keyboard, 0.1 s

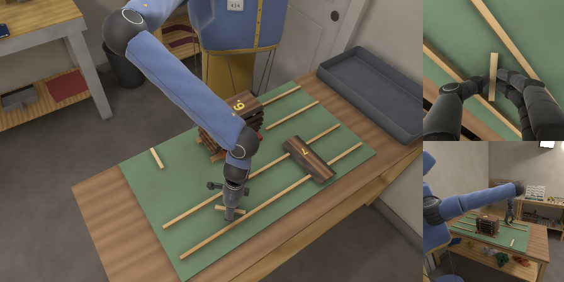R 77 998 454, 0 100 0, 21 0 98, 11, tips 0 -19 176, 15 15 178, -15 15 178. Base. Camera 1032, 1 80 60, 100 -1 0

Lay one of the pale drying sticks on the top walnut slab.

> d1 r4 x11 thumb 0 9 -6 index 0 -7 -4 middle 0 -7 -4
